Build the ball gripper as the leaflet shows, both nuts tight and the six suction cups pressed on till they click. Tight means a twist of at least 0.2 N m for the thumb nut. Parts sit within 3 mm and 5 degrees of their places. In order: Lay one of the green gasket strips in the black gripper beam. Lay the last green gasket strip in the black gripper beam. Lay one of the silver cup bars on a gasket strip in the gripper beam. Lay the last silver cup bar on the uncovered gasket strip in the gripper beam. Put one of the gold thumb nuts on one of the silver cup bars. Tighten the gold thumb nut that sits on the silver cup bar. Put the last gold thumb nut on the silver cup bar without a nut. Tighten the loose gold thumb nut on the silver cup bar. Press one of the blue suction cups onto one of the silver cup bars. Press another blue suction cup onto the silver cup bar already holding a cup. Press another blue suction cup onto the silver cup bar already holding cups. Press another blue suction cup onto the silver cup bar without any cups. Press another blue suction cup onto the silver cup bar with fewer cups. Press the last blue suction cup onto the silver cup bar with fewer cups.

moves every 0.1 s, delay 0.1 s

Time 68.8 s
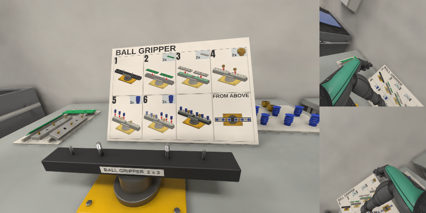C522 R567476304421522557557496582096t515488623i521606624m504606625r487607622l472604602e620542229 L445478297572530562568490427096t515512623i521394624m504394625r487393622l472396602e373519217 E510498

hold
R500498499 L500498499
R500495498e500495497 L500495498e500496499
R500490498e500490494 L499491498e499491498
R500485497501500500500e500485491 L499486497501500500500e498486496
R499483497e499482490 L499483497e498482495
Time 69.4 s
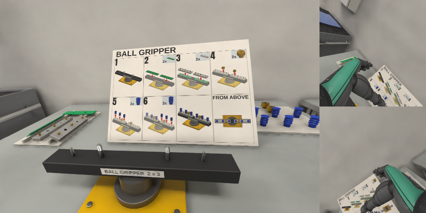C521 R567475305421522557557496582096t515488623i521606624m504606625r487607622l472604602e620542229 L445477298572530562567490427096t515512623i521394624m504394625r487393622l472396602e373519217 E510498

R499481498e499478489 L500481498e498477494
R500478499e499474488 L500478499e498472492
R500474499e498471489 L500474499e499468490
R500471498e497470492 L500471499e500465488
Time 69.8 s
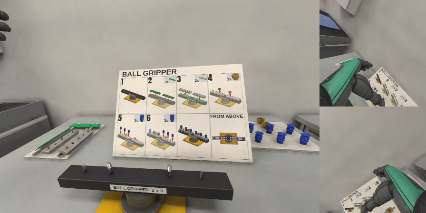C518 R568479310421521557557495582096t515488623i521606624m504606625r487607622l472604602e620545231 L446481303572530562567491426096t515512623i521394624m504394625r487393622l472396602e373521221 E510498

R500472500e497471493 L500472499e501466488
R500476500e497474493 L500475500e500470490
R500480500e498478491 L500480500e499474492
R500480500e498477491 L500480500e498474492
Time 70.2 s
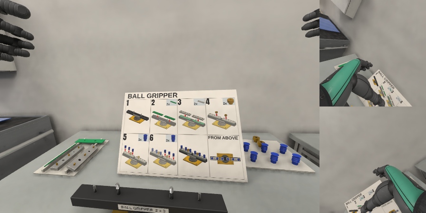C514 R570481316421521557558495582096t515488623i521606624m504606625r487607622l472604602e620546234 L447483310573530562567491426096t515512623i521394624m504394625r487393622l472396602e375521224 E510498

R500478500e498476491 L500479500501500500500e498472491
R500476500e498474492 L500475500e499469491
R500475500e498473492 L500475500e500468491
R500478500e498475492 L500477500e500470492
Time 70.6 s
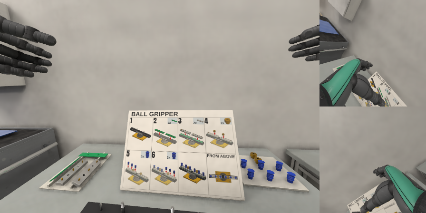C511 R571485322421521557558495581096t515488623i521606624m504606625r487607622l472604602e621549238 L449487317573529562567492426096t515512623i521394624m504394625r487393622l472396602e375523227 E510498

R500478500e498476493 L500478500e500471492
R500479500e498476494 L500478500e500472493
R500479500e498477494 L499478500e500472493
R500479500e498477494 L500479500e500472494
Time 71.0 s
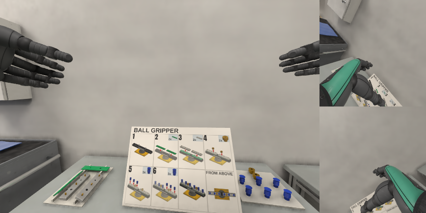C508 R572488328421521558558495581096t515488623i521606624m504606625r487607622l472604602e621551241 L450490323573529562566492426096t515512623i521394624m504394625r487393622l472396602e376522230 E510498

R500477501e497475495 L500478500e500470493
R500478501e498475494 L500478500e500470494
R500477501e498474494 L500476501e501469494
R500477501e498474495 L500476501e501469494
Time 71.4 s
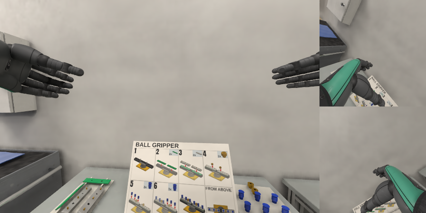C505 R573490334421521558558495581096t515488623i521606624m504606625r487607622l472604602e620553244 L451493329573529562566491426096t515512623i521394624m504394625r487393622l472396602e377522233 E510498

R501477500e498475496 L500476500e501470495
R501477500e498475496 L500476500e501471495
R500478500e498476496 L500478500499500500500e501472496
R500477501e498476497 L500478501e501472496
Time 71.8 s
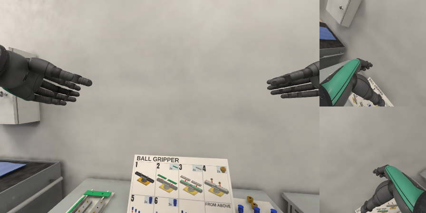C503 R574492339421521558558495581096t515488623i521606624m504606625r487607622l472604602e620554247 L452495334573529562566491426096t515512623i521394624m504394625r487393622l472396602e378522236 E510498

R500479501e498476497 L500479501e500473496
R500477501e498475497 L500477501e501472496
R500478500e498476497 L500478501e501473497
R500478500e498476497 L500477500e501474497
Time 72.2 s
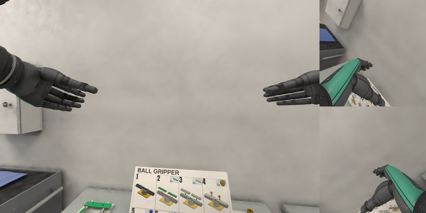C501 R575494343421521558558495581096t515488623i521606624m504606625r487607622l472604602e620554250 L453496338573530561566491426096t515512623i521394624m504394625r487393622l472396602e379521239 E510498

R500480501e498477498 L500478500e500475498
R500478501e498475498 L500477501e500474498
R500477501e498475498 L500477501e500474498
R500478501e499475498 L500478501e500474498
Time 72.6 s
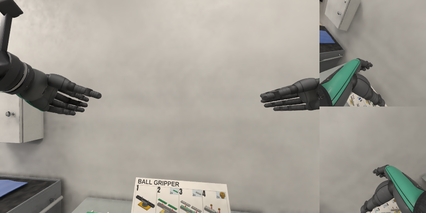C500 R575495347421521558558495581096t515488623i521606624m504606625r487607622l472604602e620555252 L453497342573530561566491426096t515512623i521394624m504394625r487393622l472396602e380520241 E510498

R500478501e499475498 L500478500e500475499
R501477500e499475498 L500477501e500474499
R500477500e499475498 L500476501e500474500
R500478501e500475498 L500478501e500475500
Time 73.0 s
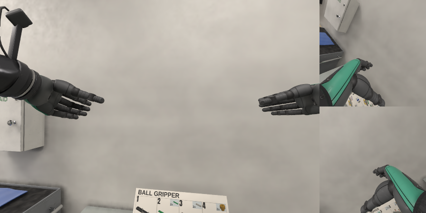C499 R576496349421521558558495581096t515488623i521606624m504606625r487607622l472604602e620555253 L454498344573530561566491426096t515512623i521394624m504394625r487393622l472396602e381520242 E510498

R500481501e500477497 L500481500e499478501
R501485500499500500500e501480496 L500485500499500500500e498482501
R500488500e501485497 L500488500e499486502
R500492500e500490499 L500492500e499492502
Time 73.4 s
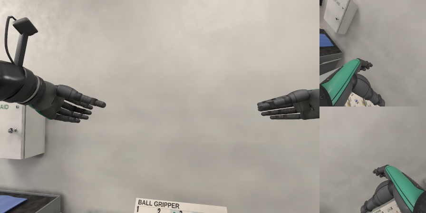C498 R576498351421521558558495581096t515488623i521606624m504606625r487607622l472604602e620556253 L454500346573530561566491426096t515512623i521394624m504394625r487393622l472396602e380521244 E510498

R500496501e500495500 L500495500
Re500498500
R500499500
hold
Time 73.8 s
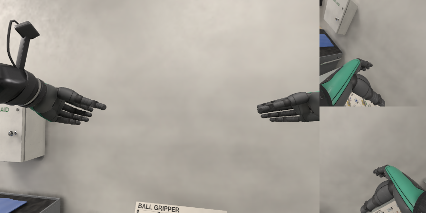C498 R576499352421522557558496581096t515488623i521606624m504606625r487607622l472604602e621556253 L454501346573530561566490426096t515512623i521394624m504394625r487393622l472396602e380522245 E510498

L500499500
hold
E502502
E518518
E546546
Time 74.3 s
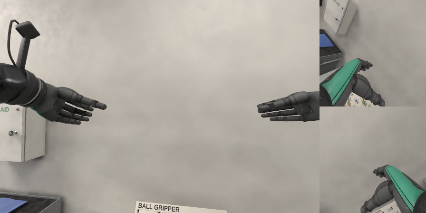C498 R577499351421522558558496581096t515488623i521606624m504606625r487607622l472604602e621556253 L454501346573530561566490425096t515512623i521394624m504394625r487393622l472396602e380522245 E510498

E582582
E613613
E632632
E633634
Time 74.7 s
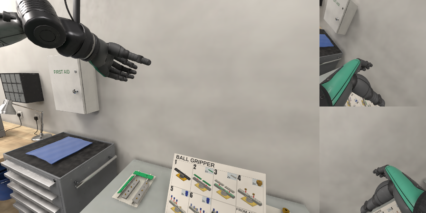C516 R612491319443522580581496559096t515488623i521606624m504606625r487607622l472604602e622549212 L494494353589530535539490409096t515512623i521394624m504394625r487393622l472396602e392514280 E528516

E618618
E586586
hold
hold
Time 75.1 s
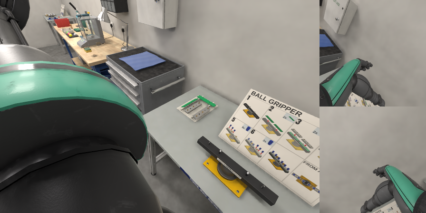C543 R642481261485522597599496516096t515488623i521606624m504606625r487607622l472604602e603538161 L552483344595530491494490401096t515512623i521394624m504394625r487393622l472396602e428503325 E555543

hold
hold
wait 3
B500501498
B498503492
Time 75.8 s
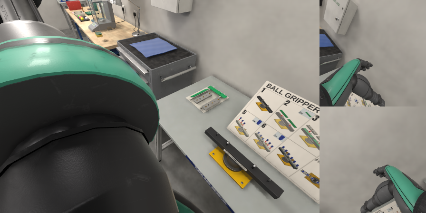C546 R643480255490522597599496511096t515488623i521606624m504606625r487607622l472604602e600537156 L557482342594530487489490401096t515512623i521394624m504394625r487393622l472396602e432502329 E558546

B496507483
B493511472
B491515462
B489519453
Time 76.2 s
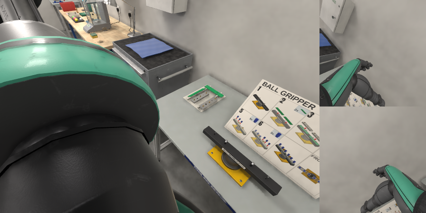C546 R643480255490522597599496511096t515488623i521606624m504606625r487607622l472604602e597537156 L557482342594531487489490401096t515512623i521394624m504394625r487393622l472396602e432502330 E558546

B488522444
B486525436
B484528429
B483531423
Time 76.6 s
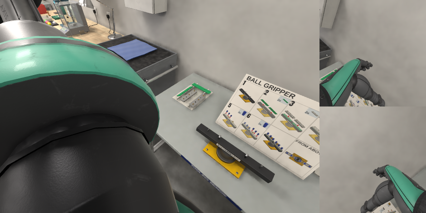C546 R643480255490522597599496511096t515488623i521606624m504606625r487607622l472604602e600537156 L557482342594530487489490401096t515512623i521394624m504394625r487393622l472396602e433502329 E558546

B483533418
B482535415
B481536413
B481536412
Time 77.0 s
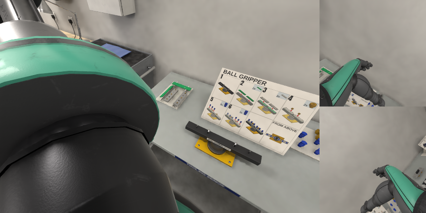C546 R643480255490521597599496511096t515488623i521606624m504606625r487607622l472604602e600537157 L557482342594530487489490401096t515512623i521394624m504394625r487393622l472396602e432502330 E558546

B482535412
B482535413
B482534416
B483532421
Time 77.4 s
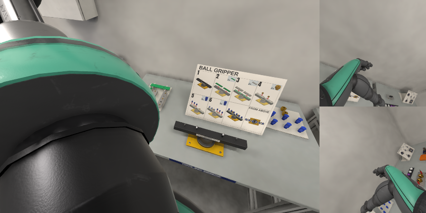C546 R643479255490522597599496511096t515488623i521606624m504606625r487607622l472604602e600537156 L557482342594530487489490401096t515512623i521394624m504394625r487393622l472396602e433502329 E558546

B484529427
B485527433
B486524440
B489521448
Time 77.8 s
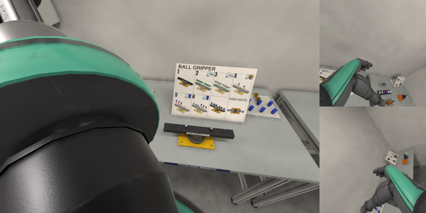C546 R643479255490522597599496511096t515488623i521606624m504606625r487607622l472604602e600537156 L557482342594530487489490401096t515512623i521394624m504394625r487393622l472396602e433502329 E558546

B491517457
B492513467
B494508478
B497504488
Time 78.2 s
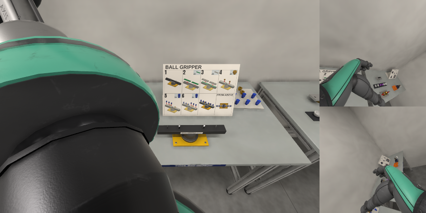C546 R643479255490522597599496511096t515488623i521606624m504606625r487607622l472604602e600537156 L557482342594530487489490401096t515512623i521394624m504394625r487393622l472396602e433502329 E558546

hold
hold
hold
hold
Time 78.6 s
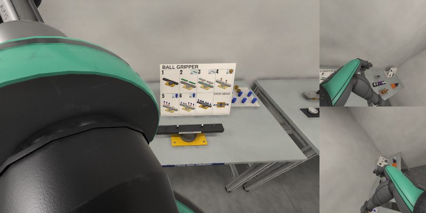C546 R643480255490522597599496511096t515488623i521606624m504606625r487607622l472604602e600537157 L557482342594530487489490401096t515512623i521394624m504394625r487393622l472396602e433502329 E558546

hold
hold
hold
hold
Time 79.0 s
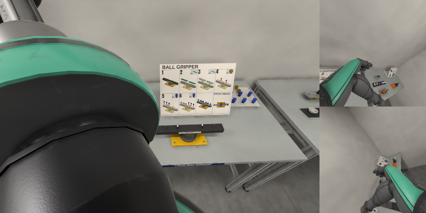C546 R643480255490522597599496511096t515488623i521606624m504606625r487607622l472604602e600537156 L557482342594530487489490401096t515512623i521394624m504394625r487393622l472396602e433502329 E558546

hold
Lm500502500
Li498500500m500519499r500511501l500502501
Li496500500m500544485r500542494l502524507
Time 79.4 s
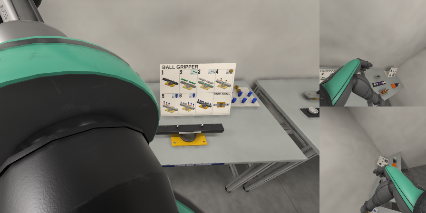C546 R643480255490522597599496511096t515488623i521606624m504606625r487607622l472604602e599537156 L557482342594530487489490401096t515512623i521394624m504394625r487393622l472396602e432502329 E558546

Li495500500m502555462r502563467l506554496
Lm502541456r503550448l507561468
Li498500500m502517469r502523457l505538455
Ll501511465
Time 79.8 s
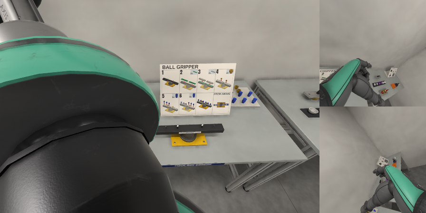C546 R643480255490522597599496511096t515488623i521606624m504606625r487607622l472604602e600537156 L557482342594530487489490401073t515512623i516395624m505453591r489457590l477451597e433502329 E558546

Lm500501494l500500486
Li500501500m500500496r500499495l500499494
R496505504503497506500 L494498502497502495500t500494501i500506501
R491513510509492514500 L484495505492506487500t500489501i500511501
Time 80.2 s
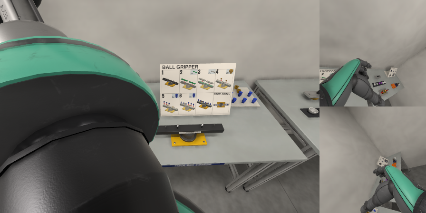C546 R643480255490522597599496511096t515488623i521606624m504606625r487607622l472604602e600537156 L557482342594530487489490401071t515512623i515395624m506457576r490461569l478462562e432502329 E558546

R487518515512490519500 L480494507489509483500t500488501i500514501
R487517516512490519500 L482495505489509483500t500487500i500514500
R489515514510490518500 L485495505490508484500t500487500i500513500e545582530
R490517513511490519500 L485495504489509483500t500487500i500513500
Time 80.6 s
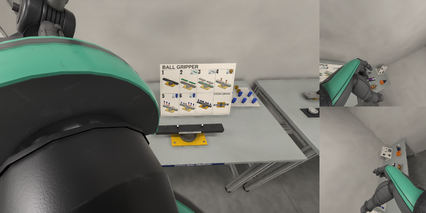C546 R638485260476505597596515523096t515488623i521606624m504606625r487607622l472604602e599542156 L551478344596509475477482404050t515499624i516411625m506456575r490460566l478461560e437528341 E558546

R488521512513489523500 L482495505487510481500t500487500i500512500
R485523513514488527500 L480495504486511477500t500489500i500511500
R484523513513488529500 L480496505485511476500t500491500i500505500
R485522513513488530500 L479499506491506481500t500497500
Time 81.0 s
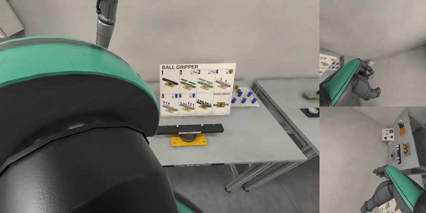C546 R632492265464479591583538541096t515488623i521606624m504606625r487607622l472604602e597551156 L543475344591479463459475413026t515483624i516427625m506456575r490460566l478461560e454557345 E558546

R486522513512488531500 L476502506504495493500t500495499i500508499m500500499r500500499l501500499
R488522512512489531500 L472507511512485503500t500501500i499501500m501500500r501500500l501500500
R488521510511490531500 L470513523512479508500t500496499i500503499m501500500r501500500
R488521509511490531500 L470519534507478508500t501485497i502513497m500500498r500500498l500499498
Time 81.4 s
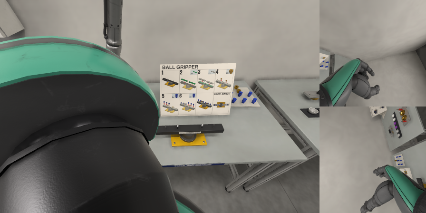C546 R627499269466449579553559561096t515488623i521606624m504606625r487607622l472604602e595561158 L534475347588467466458481411018t515477624i515432625m506457574r490460566l479461559e459569340 E558546

R489521509510490532500 L470524539502479508500t500499500i500501500m499500500r499500500l500499500
R490523509509491532500 L471528540499480508500t500494499i500506499m499500499r499500499l500500499
R491522509509491532500 L472531540497482507500t499507502i498491502m500500501r500500501l500501501
R492522508508492532500 L472534537495483507500m500500501
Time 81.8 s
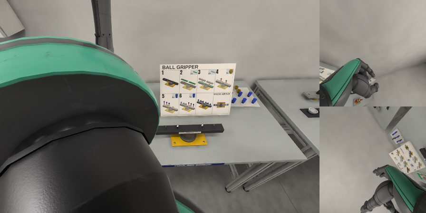C546 R624506272481429568520565573096t515488623i521606624m504606625r487607622l472604602e591570159 L524483361597477488484484403009t516471623i516437624m506457573r490460565l479460559e456575336 E558546

R492522507508492533500 L472536535493484508500l500500501
R492523506507492533500 L471537532491485509500
R492523506508492533500 L471539531490486508500i500499500
R493523506507492532500 L471540530490487508500e489512486
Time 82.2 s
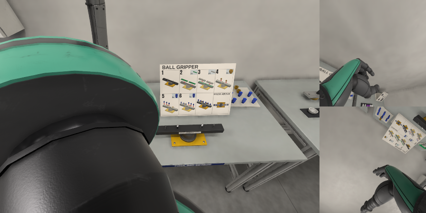C546 R622514275509420559483557580096t515488623i521606624m504606625r487607622l472604602e586578160 L513497376599487511508477403017t515475624i515431625m506456574r490460566l479461560e454582330 E558546

R493524507507493533500 L472540529490488508500
R494525506506493533500 L471540527490488509500
R494525506507493533500 L470540526489489509500
R494525506507493533500 L470540525489489509500
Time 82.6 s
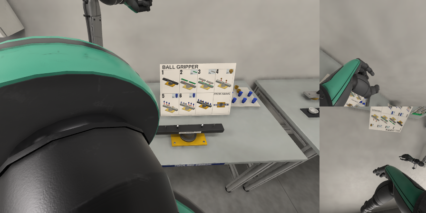C546 R620525277543428554449530581096t515488623i521606624m504606625r487607622l472604602e580584160 L499515390595502531530466411018t515476625i515430625m506456574r490460566l478461560e450586325 E558546

R493526506506494534500 L470541524489489508500
R493526505505494533500 L469542522488490508500e488504488
R493528505505494533500 L468543519488491509500
R493527505506495534500 L467543516487491509500
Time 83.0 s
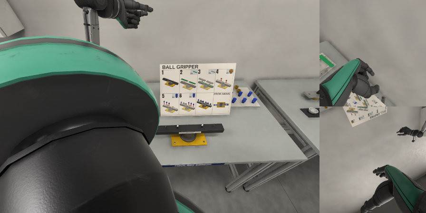C546 R619537280568450554436496577096t515488623i521606624m504606625r487607622l472604602e575589160 L487532401589519543546457422018t515476625i515430625m506456574r490460566l478461560e447588320 E558546

R492528506506495534500 L467544514487491509500
R491529505505495534500 L467544513487491509500
R491529505505496534500 L468545510487492510500
R491529505504497534500 L468544508486492510500e486498492
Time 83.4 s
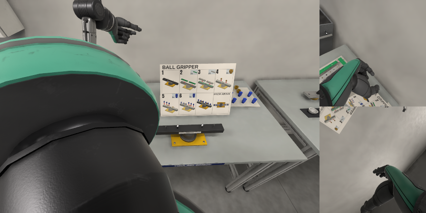C546 R616549282580481557441460570096t515488623i521606624m504606625r487607622l472604602e569594161 L473551407580537548561451437018t515476625i515430625m506456574r490460566l478461560e443589316 E558546

R490530505504497534500 L467544505485493510500e485497493
R489531504504497534500 L465544503485493510500e486496493
R488531504504497534500 L466545501485493510500e488497493
R487530505504498534500 L466544499484493510500e488495494
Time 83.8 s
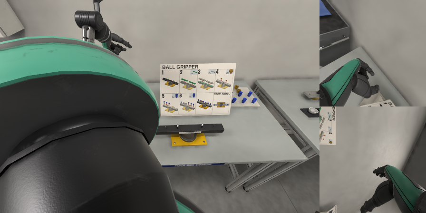C546 R612562284578516561463433565096t515488623i521606624m504606625r487607622l472604602e564597162 L459569410569556546573449453018t515476625i515430625m506456574r490460566l478461560e438588313 E558546

R486531505504499535500 L467545497483494510500e488495496
R485531504503499535500 L466544495483494510500e489493498
R484531503503499535500 L466544493482494510500e489493498
R484530503503499534500 L467543490481494510500
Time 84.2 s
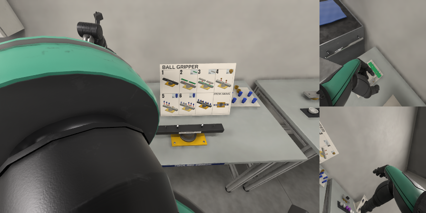C546 R606576286560547564498420560096t515488623i521606624m504606625r487607622l472604602e557600163 L445588408556574537583452472018t515476625i515430625m506456574r490460566l478461560e433586311 E558546

R483531503502500534500 L468544488480495510500
R482530503501501534500 L470544486479495510500
R480530503501501535500 L472545486478495509500
R479529503500501535500 L477547487480495508500
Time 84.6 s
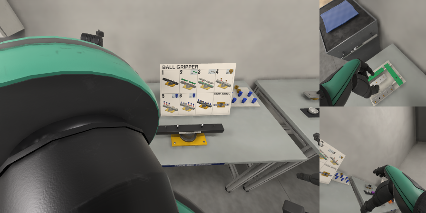C546 R599589287532567567535426558096t515488623i521606624m504606625r487607622l472604602e551603165 L431606403543588518590458491018t515476625i515430625m506456574r490460566l478461560e430583312 E558546

R479529502500501535500 L484547490487497505500e499497503
R478528502499502535500 L491545494494499503500
R477528501498503535500 L495541496
R476526501498503533500 L499536499
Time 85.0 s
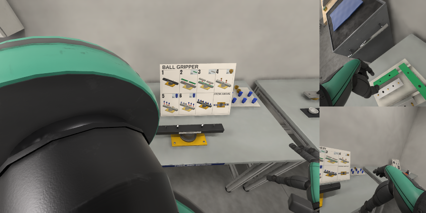C546 R590600288502574567564448557096t515488623i521606624m504606625r487607622l472604602e544605168 L424623399536593502593464502018t515476625i515430625m506456574r490460566l478461560e429582313 E558546

R476524501498502531500 L500531500
R479521501498502528500 L501526500
R483518500498501523500 L501521500
R488512500498501516500 L500515500
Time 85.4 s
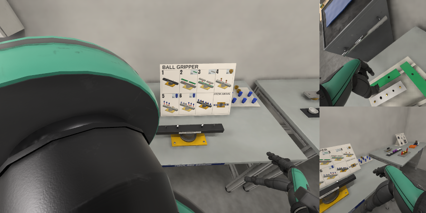C546 R578611289468569565583487555096t515488623i521606624m504606625r487607622l472604602e538607171 L423639398535594501594465503018t515476625i515430625m506456574r490460566l478461560e432584312 E558546

R494506500 L500507500
hold
R500500499500500500500
hold
